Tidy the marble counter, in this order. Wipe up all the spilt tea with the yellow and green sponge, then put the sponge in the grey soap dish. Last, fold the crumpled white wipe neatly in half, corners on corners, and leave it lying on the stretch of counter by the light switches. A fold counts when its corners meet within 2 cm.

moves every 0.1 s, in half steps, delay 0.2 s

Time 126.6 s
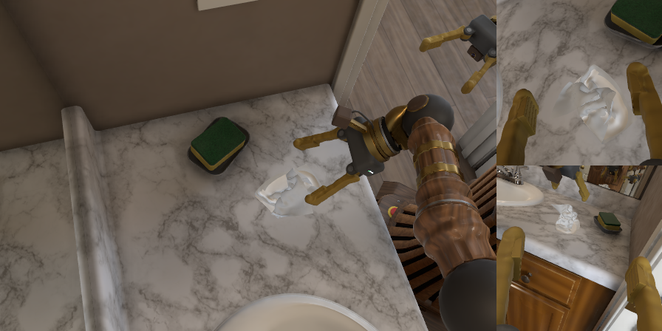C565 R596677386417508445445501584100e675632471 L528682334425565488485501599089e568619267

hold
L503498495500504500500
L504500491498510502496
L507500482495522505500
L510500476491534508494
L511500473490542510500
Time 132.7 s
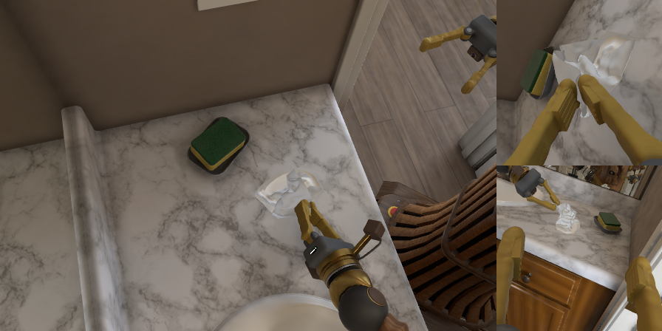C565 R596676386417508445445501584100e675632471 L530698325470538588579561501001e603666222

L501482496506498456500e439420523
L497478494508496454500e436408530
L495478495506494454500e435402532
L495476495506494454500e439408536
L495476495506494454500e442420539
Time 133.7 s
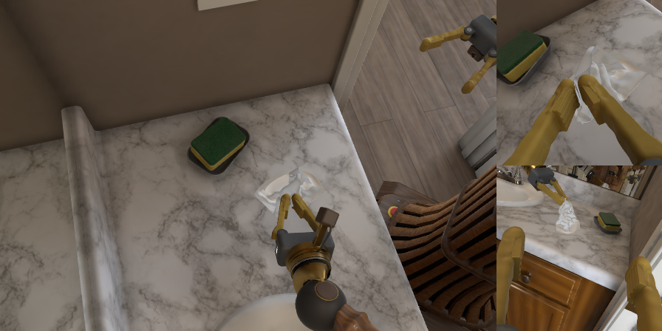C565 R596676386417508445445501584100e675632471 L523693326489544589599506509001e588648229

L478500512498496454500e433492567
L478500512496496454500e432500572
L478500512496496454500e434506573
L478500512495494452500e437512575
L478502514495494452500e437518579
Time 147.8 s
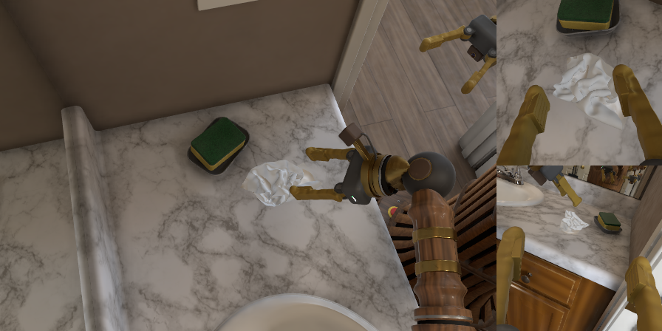C565 R596676386417508445445501584100e675632471 L528686336428562532542502591064e576653241

L507510507499548506495
L507510507499548506500
L507510507499550506494
L507510507499550506500
L509510504499548506495
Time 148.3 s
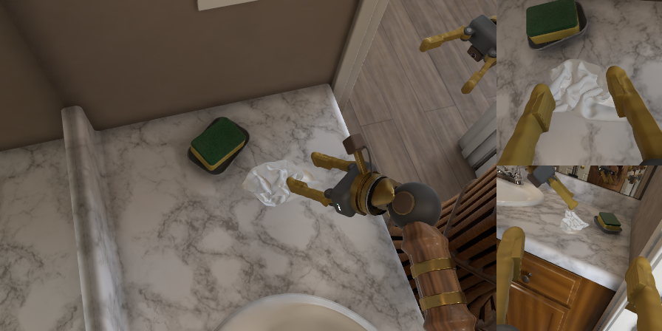C565 R596676386417508445445501584100e675632471 L529689338440560553570506571054e584652233

L507508505499548506500
L507508505499548506495
L507508507499548508500
L509508506499548508495
L509510506499548508500
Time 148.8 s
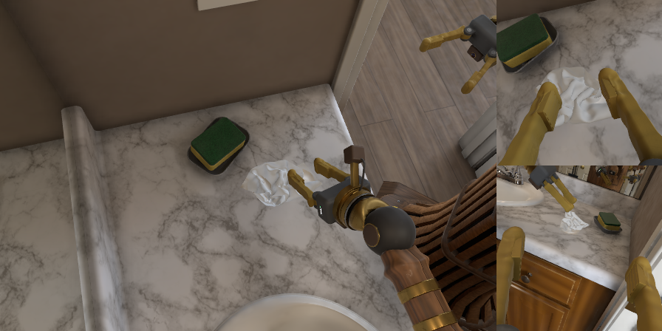C565 R596676386417508445445501584100e675632471 L530691339460559570590509543038e587651230

L509510506499548506495
L509510506499548506500
L509510506499546506500
L510514508501538506500
L508522509501528504500
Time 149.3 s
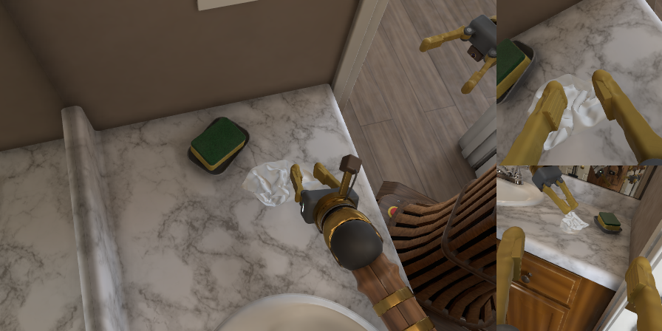C565 R596677386417508445445501584100e675632471 L531694340482558579598514512028e585652232

L506532511500518502500
L505536513500508502497
L503540514e466524537
L503538514e470526534
L502530510
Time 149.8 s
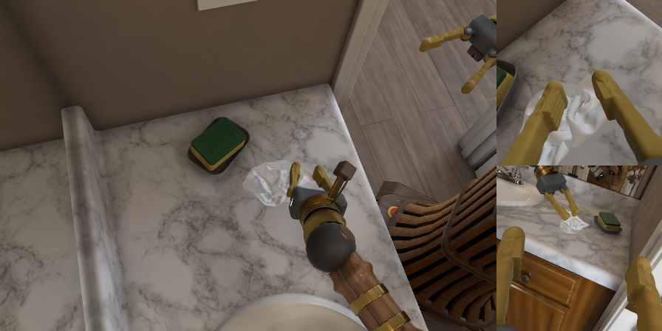C565 R596677386417508445445501584100e675632471 L532699343497557582598517492025e581654235

L503520508
L503512504
hold
hold
hold
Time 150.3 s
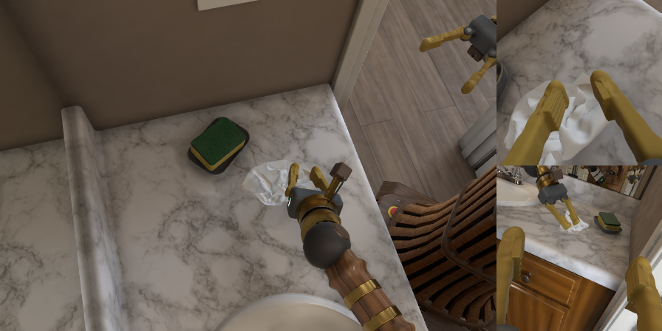C565 R596676386417508445445501584100e675632471 L532705345497557582598517492025e580656237

hold
hold
L500498502500500500490
L501498504500500500490
L501498504500500500490
L500498502498500500485
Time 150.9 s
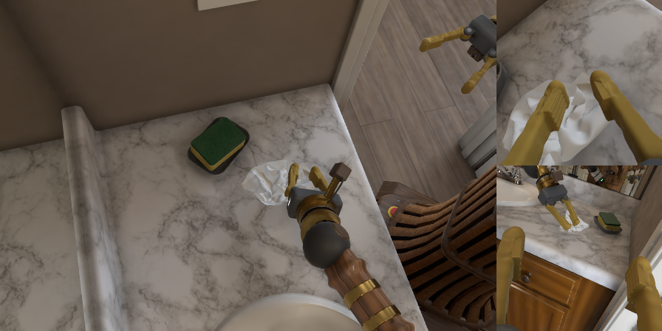C565 R596677386417508445445501584100e675632471 L532705345496557582598517492019e580656238

L502498500
hold
hold
hold
hold
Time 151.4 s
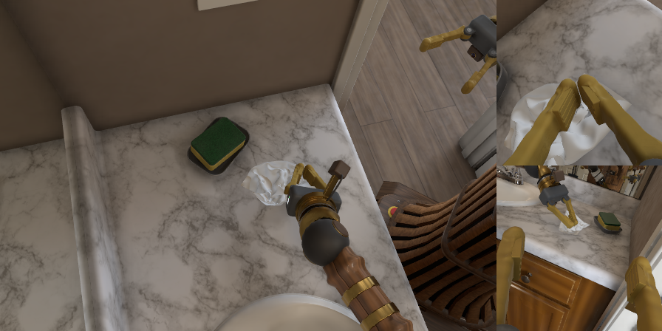C565 R596677386417508445445501584100e675632471 L532705346496558581598517492001e579656238

hold
hold
hold
hold
hold
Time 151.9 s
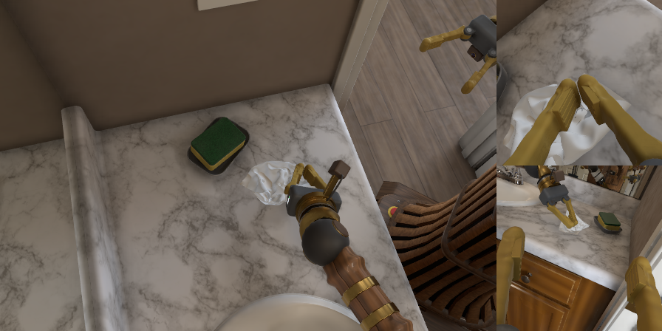C565 R596677386417508445445501584100e675632471 L532705346496558581598517492001e579656238

hold
hold
hold
hold
hold
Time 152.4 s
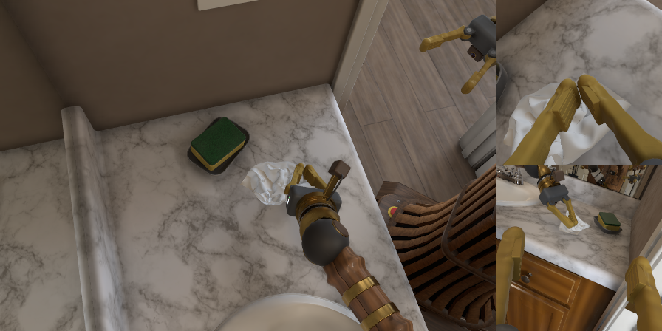C565 R596677386417508445445501584100e675632471 L532705346496558581598517492001e579656238

hold
hold
hold
hold
hold
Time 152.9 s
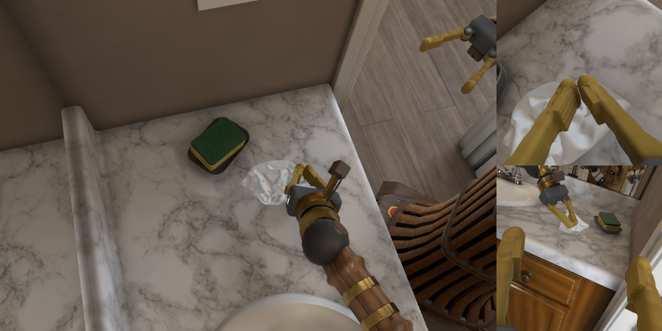C565 R596677386417508445445501584100e675632471 L532705346496558581598517492001e579656238

hold
hold
hold
hold
hold
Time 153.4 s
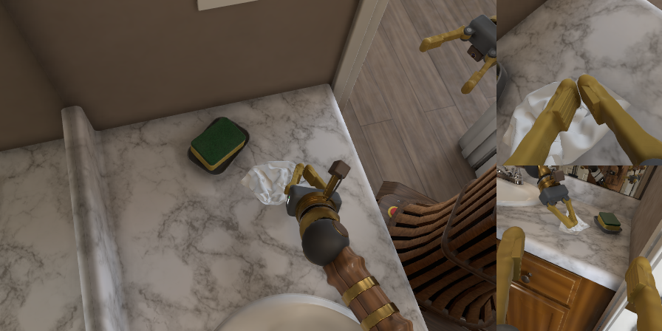C565 R596677386417508445445501584100e675632471 L532705346496558581598517492001e579656238

hold
hold
hold
hold
hold
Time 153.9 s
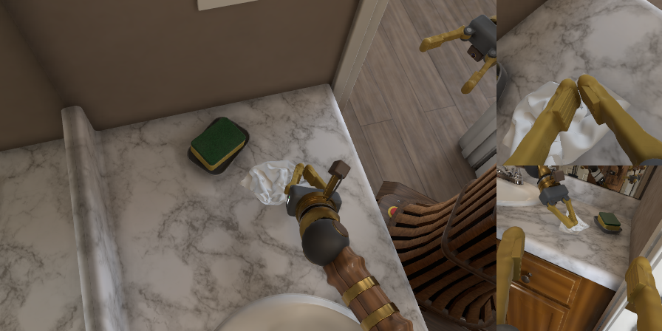C565 R596676386417508445445501584100e675632471 L532705346496558581598517492001e579656238

hold
hold
hold
hold
hold
hold
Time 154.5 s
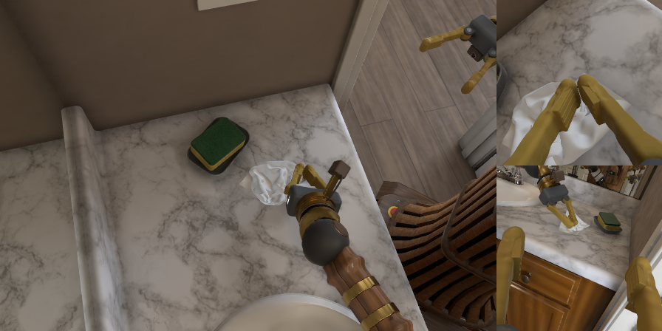C565 R596677386417508445445501584100e675632471 L532705346496558581598517492001e579656238

L504498499500496502500
L504498499500490502500
L506496501499478506500
L509494502499468506500
L509494502499462508500
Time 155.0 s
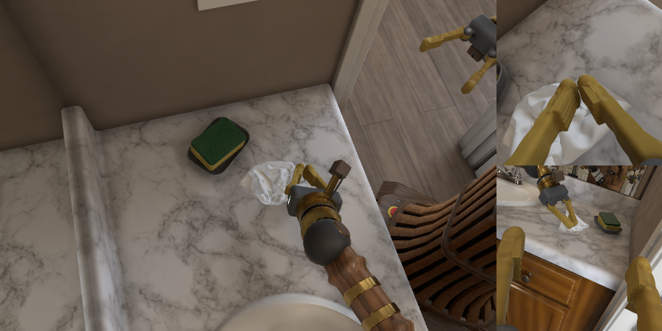C565 R596677386417508445445501584100e675632471 L532705346495558581598517494001e579656238

L511492504499460508500
L511492504500458510500
L511492506498458511500
L507492507498456513500
L506492509496454513500
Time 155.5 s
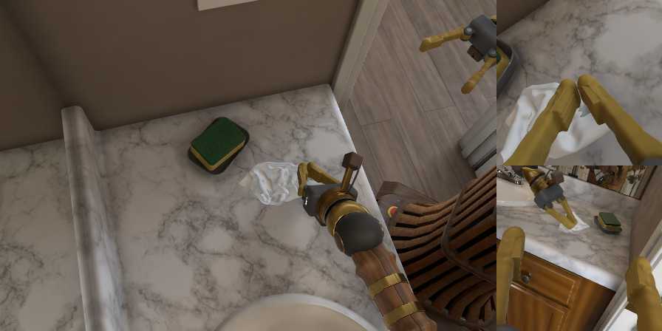C565 R596677386417508445445501584100e675632471 L533705347472558576596523518001e582654235

L502494510494454513500
L502494512492454514500
L500494510490454514500
L502494510490454514500
L502496510488454514500
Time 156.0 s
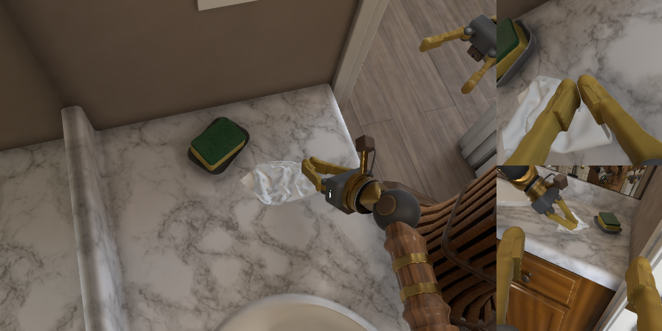C565 R596676386417508445445501584100e675632471 L534704348446557561584531545001e578658240

L502498510486454513500e441540600
L501500508482456512500e445540610
L499500508479458510500
L499502508476460511500
L498502509473460509500
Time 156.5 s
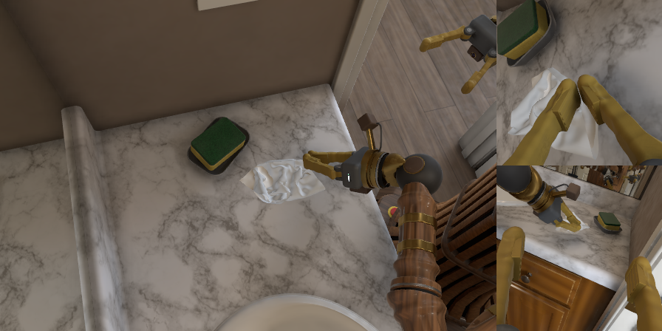C565 R596676386417508445445501584100e675632471 L533703351425555536563543565001e568664255

L499502508471462509500
L499502508471462507500
L499504506471462505500
L499506506470462504500e485496615
L499508506470462502500e481448617
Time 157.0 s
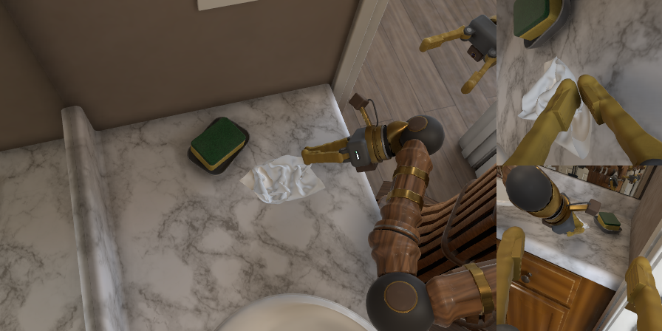C565 R596677386417508445445501584100e675632471 L533704353416553504540558570001e561668277

L499506504471464499500e483412619
L498500500476468500500e491414607
L497498496482474499500e499436580
hold
L501498496
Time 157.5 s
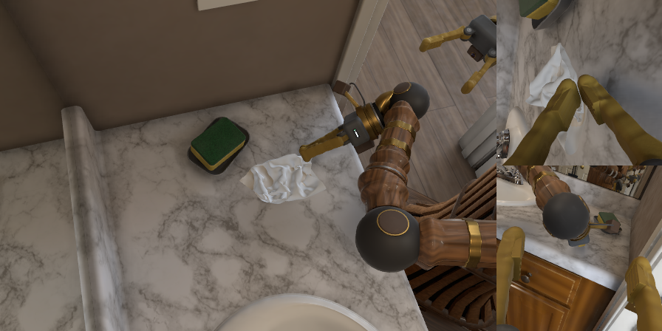C565 R596677386417508445445501584100e675632471 L532706354418549472522573565001e558658299

L504498497498496498500
hold
hold
L504498497
hold
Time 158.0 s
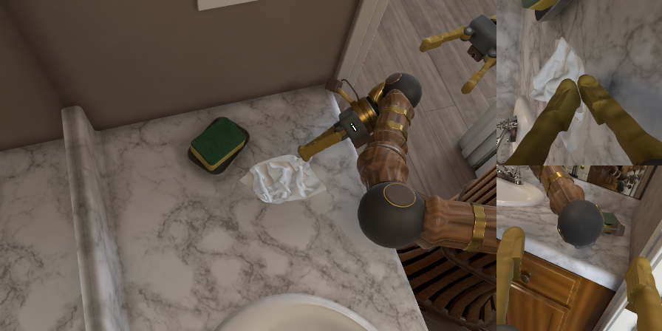C565 R596676386417508445445501584100e675632471 L531706354420549464518576563001e558654304

hold
L503498495
hold
hold
hold
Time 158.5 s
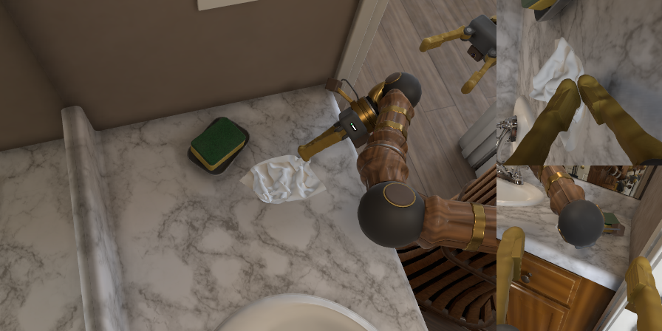C565 R596676386417508445445501584100e675633471 L531706354420549464518576563001e558654304

hold
hold
hold
hold
hold
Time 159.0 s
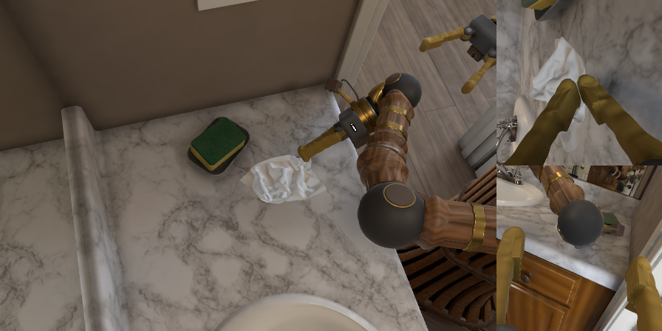C565 R596677386417508445445501584100e675633471 L531706354420549464518576563001e558654304

hold
hold
hold
hold
hold
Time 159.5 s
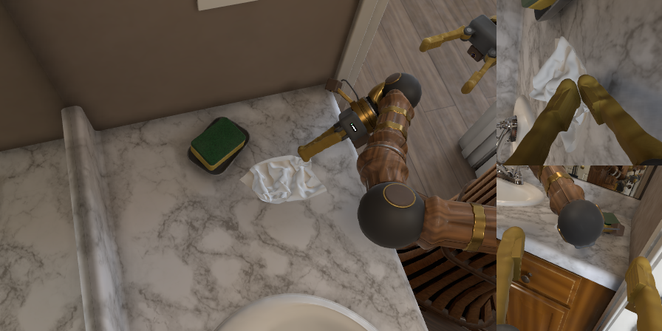C565 R596677386417508445445501584100e675633471 L531706354420549464518576563001e558654304

hold
hold
hold
hold
hold
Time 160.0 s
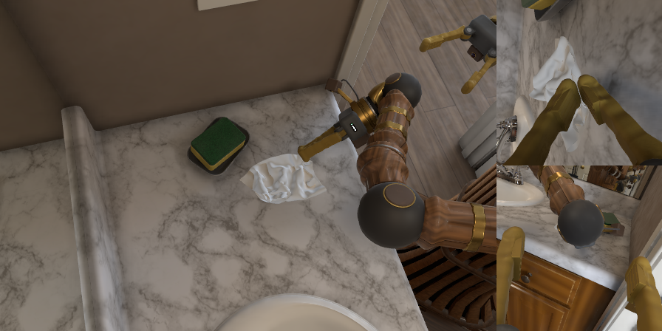C565 R596677386417508445445501584100e675633471 L531706354420549464518576563001e558654304

hold
hold
hold
hold
hold
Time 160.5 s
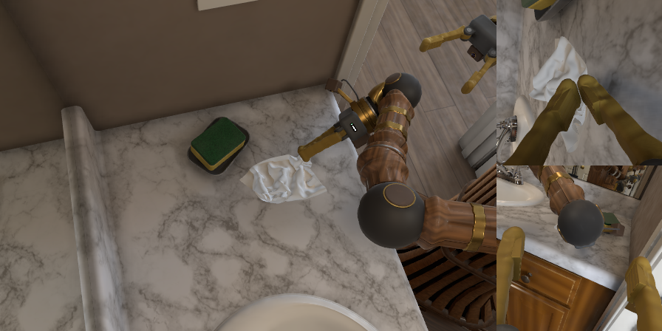C565 R596677386417508445445501584100e675633471 L531706354420549464518576563001e558654304

hold
hold
hold
hold
hold
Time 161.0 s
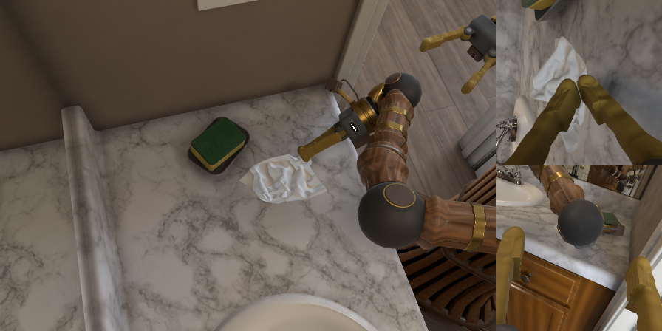C565 R596676386417508445445501584100e675633471 L531706354420549464518576563001e558654304

hold
hold
hold
hold
hold
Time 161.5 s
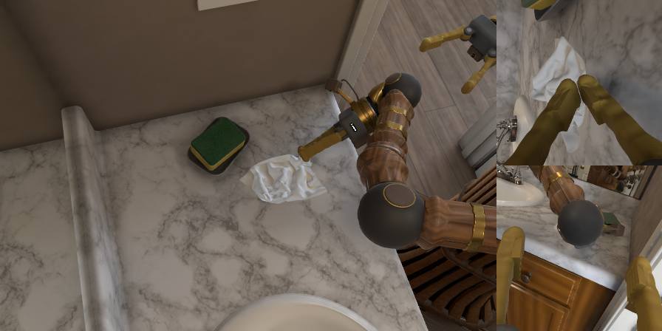C565 R596677386417508445445501584100e675633471 L531706354420549464518576563001e558654304

hold
hold
hold
L502502498e503500514
L498504498500500500510e501494516
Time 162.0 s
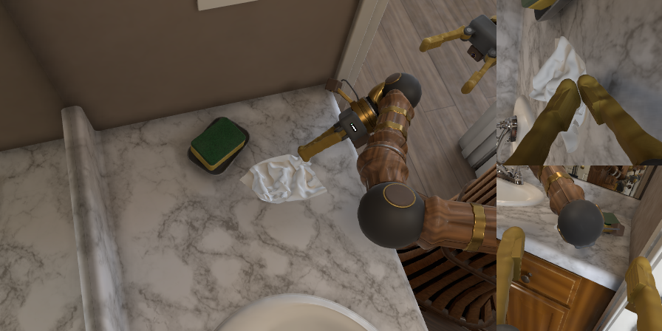C565 R596677386417508445445501584100e675633471 L531706354420549464518576563001e558654304

L497502496500500500509e503486516
L499500496500500500517e501484514
L501490492e500480510
L502492491e502484510
L508490497e503484516
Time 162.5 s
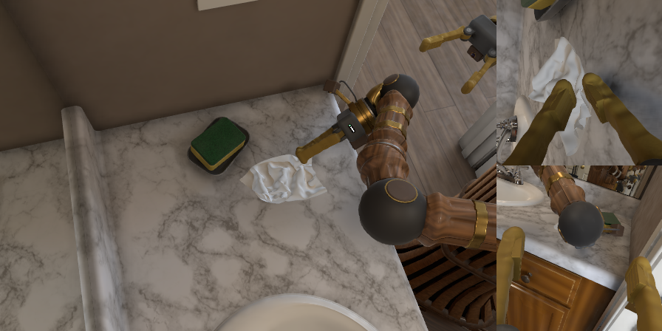C565 R596676386417508445445501584100e675632471 L530706354420548464517576562010e558651304

L514494501e502486522
L526494509e506480533
L535492514502500500504e507480537
L539490515506502501500e509472539
L537476515514502501511e509460529
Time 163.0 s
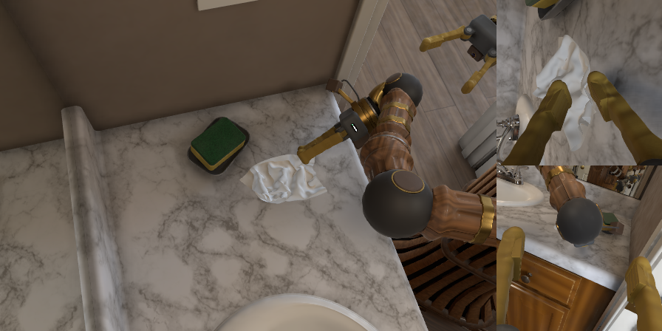C565 R596676386417507445445501584100e675632471 L532705353420548463517576562019e559646306

L531462513525504502500e507448507
L522450510533506502511e505442483
L511444502539508501500e505436460
L501446494542512498510e504438436
L488458480541516492500e503454406
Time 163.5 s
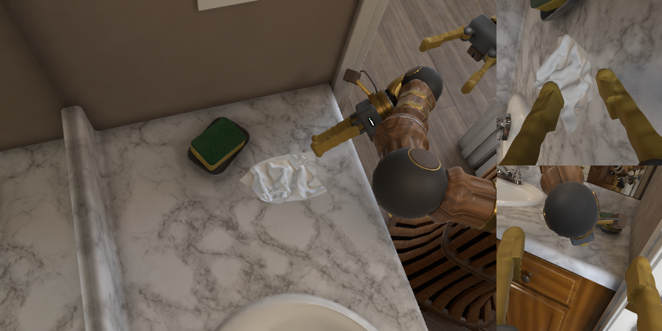C565 R596677386417508445445501584100e675632471 L538700357419551471518569570042e560637309

L478468469539522489509
L470478459536526485500
L465480456536528483510
L465482454536528483500
L465482454536528483510
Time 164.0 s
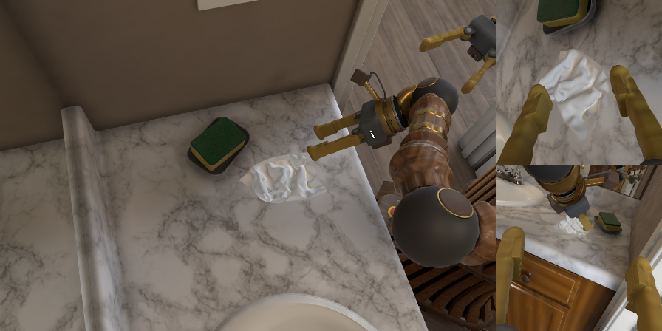C565 R596677386417508445445501584100e675632471 L535692353420560497531545584060e561627287

L465482454534530486500
L465482454534530486508
L467482453534530486500
L469482455534526486504
L475484462528522489500
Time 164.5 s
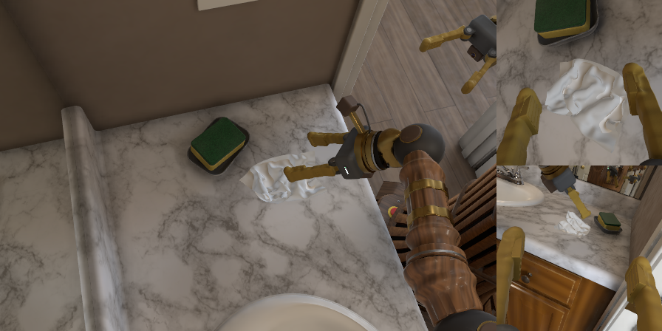C565 R596676386417508445445501584100e675632471 L527688344431566528552520583086e570633254

L483486473521516492500
L491492483
hold
hold
hold
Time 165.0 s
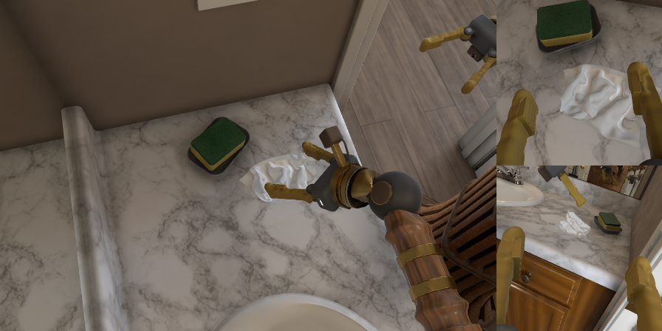C565 R596676386417508445445501584100e675632471 L522686337442565549565501576090e580641237

hold
L502502502500504500496
L501508508500512500487
L499518518500522500500
L497528527500532500489
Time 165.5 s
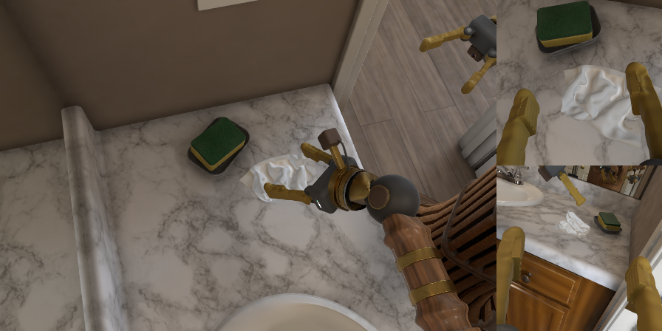C565 R596676386417508445445501584100e675632471 L521686337442564550566500575081e581642237

L496536533500540500500
L495540538500544500489
L497540537500546500500
L497538537500546500491
L496538535502544500500
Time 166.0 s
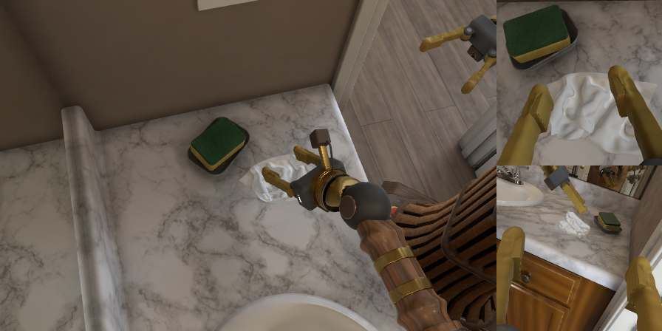C565 R596677386417508445445501584100e675632471 L520693344457565562582500557057e578641239

L496536533502538500497
L498534525502528502500
L503532518500518502500
L504532511500510502500
L505532507
